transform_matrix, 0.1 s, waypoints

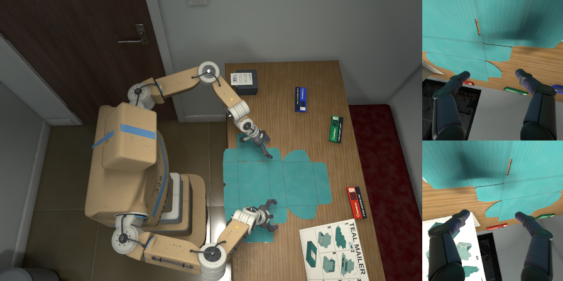R 590 -151 86, 58 19 -79, 0 97 23, 86, tips 0 -51 146, 0 51 146. L 591 172 85, 58 -19 -79, 1 97 -23, 86, tips 0 51 146, 0 -51 147. Base. Camera 337 -390 1501, -2 39 -92, 100 -1 -3
right matrix: -0.811 0.000 0.584 0.590 0.134 0.973 0.185 -0.151 -0.569 0.229 -0.790 0.086; gripper: 0.086; thumb: 0.000 -0.051 0.146; index: 0.000 0.051 0.146
left matrix: -0.816 0.011 0.578 0.591 -0.123 0.974 -0.192 0.172 -0.565 -0.227 -0.793 0.085; gripper: 0.086; thumb: 0.000 0.051 0.146; index: 0.000 -0.051 0.147
base: 0.000 0.000 0.000

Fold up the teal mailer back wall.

right matrix: -0.785 0.006 0.619 0.606 0.164 0.966 0.199 -0.148 -0.597 0.258 -0.760 0.028; thumb: 0.000 -0.052 0.146
left matrix: -0.788 0.004 0.616 0.606 -0.156 0.966 -0.206 0.170 -0.595 -0.258 -0.761 0.027; gripper: 0.085
base: 0.001 0.000 0.000
